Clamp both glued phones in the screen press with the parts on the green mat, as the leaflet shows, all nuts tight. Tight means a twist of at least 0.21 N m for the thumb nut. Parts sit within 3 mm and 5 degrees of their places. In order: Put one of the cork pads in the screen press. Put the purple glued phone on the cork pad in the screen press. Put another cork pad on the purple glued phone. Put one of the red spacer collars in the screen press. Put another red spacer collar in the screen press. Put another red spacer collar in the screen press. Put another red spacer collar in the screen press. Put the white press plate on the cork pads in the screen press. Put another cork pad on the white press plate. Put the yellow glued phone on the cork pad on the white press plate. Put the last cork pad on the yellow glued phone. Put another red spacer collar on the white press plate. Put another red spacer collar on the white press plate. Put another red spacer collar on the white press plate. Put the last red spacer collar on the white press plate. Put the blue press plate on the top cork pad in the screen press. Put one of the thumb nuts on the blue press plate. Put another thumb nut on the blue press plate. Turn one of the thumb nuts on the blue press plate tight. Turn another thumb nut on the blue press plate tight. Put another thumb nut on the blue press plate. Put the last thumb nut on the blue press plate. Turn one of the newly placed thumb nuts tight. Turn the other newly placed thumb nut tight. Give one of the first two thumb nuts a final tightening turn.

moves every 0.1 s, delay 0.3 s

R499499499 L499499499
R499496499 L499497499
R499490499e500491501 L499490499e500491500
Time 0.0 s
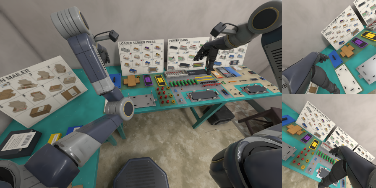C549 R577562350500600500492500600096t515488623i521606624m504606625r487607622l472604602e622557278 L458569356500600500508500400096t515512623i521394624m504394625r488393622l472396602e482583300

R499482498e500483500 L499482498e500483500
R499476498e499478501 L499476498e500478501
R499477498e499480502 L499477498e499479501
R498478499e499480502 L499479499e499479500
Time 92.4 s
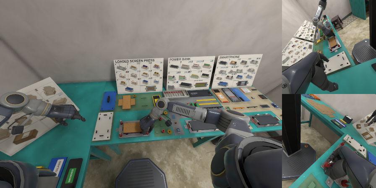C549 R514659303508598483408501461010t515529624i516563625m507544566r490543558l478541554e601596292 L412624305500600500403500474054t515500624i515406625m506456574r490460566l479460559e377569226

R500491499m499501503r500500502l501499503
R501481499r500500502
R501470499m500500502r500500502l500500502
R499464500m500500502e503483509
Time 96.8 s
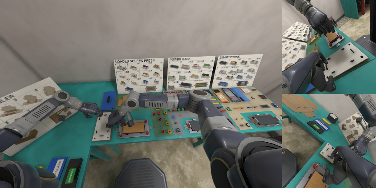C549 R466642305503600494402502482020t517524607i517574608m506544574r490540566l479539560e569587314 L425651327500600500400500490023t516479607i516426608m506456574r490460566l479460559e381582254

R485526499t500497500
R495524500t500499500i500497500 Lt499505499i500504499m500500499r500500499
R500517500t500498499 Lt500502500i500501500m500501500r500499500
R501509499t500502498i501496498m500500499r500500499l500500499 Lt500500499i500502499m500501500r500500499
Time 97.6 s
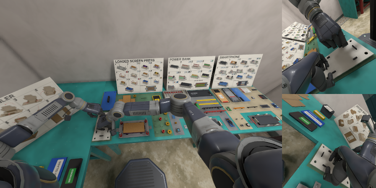C549 R448655306500600500400500492009t517529606i518562607m506544573r490540566l478539559e550593313 L427656329500600500400500492009t517471606i518437607m506457574r490460566l479460559e384586258

Rm500500501r500499501l500500501
Lr500500501
Rl501500500
hold
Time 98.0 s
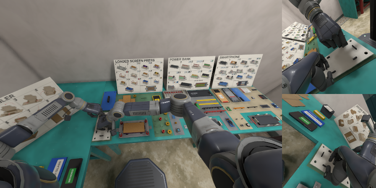C549 R448655307500600500400500492006t517532606i518561607m506543574r490540565l478539559e551593313 L427656329500600500400500492006t518468606i518438607m506457574r490460565l479461559e384586258

R501501499 L501501499
R501508499 L501508499
R501515500e497504498 L500514498
R501516500 L500516499
R500514500 L501514499500499501500e503504504
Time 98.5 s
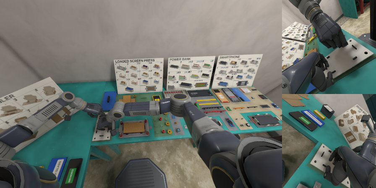C549 R448656307500600500400500492007t517531606i518563608m507544574r490540566l479539559e551593313 L427656329500600500400500492007t518469606i518437607m506457574r490460566l479461559e384586258

R501511499 L501510499
R501506499 L501506499500500500500
hold
R501500499 Li500500501
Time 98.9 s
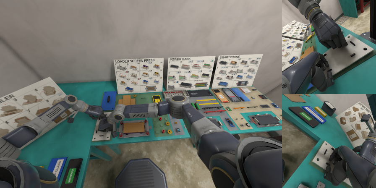C549 R448663307500600500400500492007t517531606i518563608m507544574r490540566l479539559e550595311 L427663329500600500400500491007t518469606i518437607m506457574r490460566l479461559e385589259

hold
Rt500505500i500496500 Lt500495500i500504501
hold
Ri500496500 Li500504501
Ri500496500 Li500504500
Ri500496500 Li501504500
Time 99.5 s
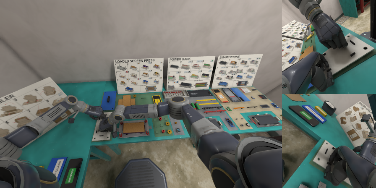C549 R447664307500600500400500492006t517532606i518562607m507544574r490540566l479539559e549596311 L427664329500600500400500491006t518468606i518438607m506457574r490460566l479461559e386589259

Rt500501500i500496501 Lt500504500i501504500
Rt500502500i500496501 L500501499i500504501
Rt500503500i500496500 Li500504501
Ri500496500 Li500504501
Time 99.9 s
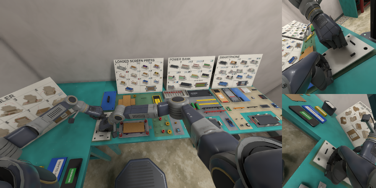C549 R447664307500600500400500492000t517536606i519557607m507544574r490540566l479539559e549596311 L427664329500600500400500491000t518464606i519443607m506457574r490460566l479461559e386589259

Rt500500499i500499499 Lt500498500i500501500
Rt501503497i501496497m500500498r500501498l500500499 Lt501494498i501502498m500500497r500499498l500500498
Rt501506496i501494496m500500497r500500497l500500497 Lt501492497i501505497r500500497l501500497
Ri501493496m500500497r500500497l501500497 Li501505497m500500497r500500497
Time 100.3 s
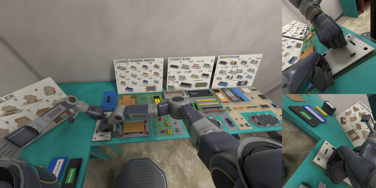C549 R447664307499600500400499492000t517538607i519554608m507544574r490540566l479539559e549596311 L427664329501600500400501491001t517468606i519447608m506457574r490460566l479461559e386589260

Rt501506497m500500497r500500497 Lt500494498i501506497m500500497r500500497l501499498
Rm500500497r500500497l501501497 Lm500500497r500500497l500500498
Rm500500497r500500497 Li501507497m500500497r500500497l500500498
Rm500500497r500500497l500500498 Lm500500497r500500497l500500498
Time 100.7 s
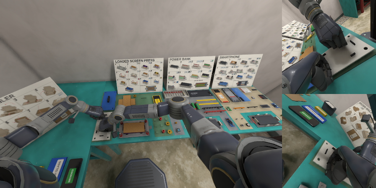C549 R447664307500600500400500492000t518538605i519554607m507544571r490540563l479539557e549596311 L427664329501600500400501491000t518463605i519448606m506457571r490460563l479461556e386589259

Rm500500497r500500497l500500498 Lm500500497r500500497l500499498
Lm500500497l500499498
R502496499m500500497r500501498l500501498 L499497499m500500497r500499498l500499498
R502488499 L499489499
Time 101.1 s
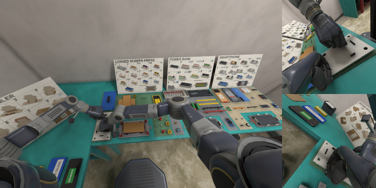C549 R447664307500600500400500492000t518539605i519554607m507544568r490540560l479540554e549596311 L427664329501600500400501492000t518463605i519448607m507457567r490460559l479460554e386589259

R502476499500499500500 L501476499500498500500
R505465500500497500500m500501498r499501499l500501499 L502464498500496501500t501494497m500499499r499499499l500499499e491482495
R507465500500495500500 L502465497500495501500e491481494
R508475500500494500500 L503475497500495500500e494488494
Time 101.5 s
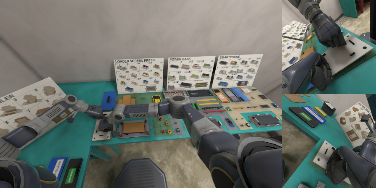C549 R448661307500600500400500491000t518539605i519554607m507544564r491541558l479540552e550595311 L427661329500600500400500491000t518463606i519448607m507457564r491459557l478459552e385589259

R510484502500493500500i502493496r500502499 L504483497500493500500m500499499r500498499e495492491
R513486503500490500500 L505486495500489500500
R517489503500486500500 L508489492500486500500
R521495504500483500500 L511494490500483500500
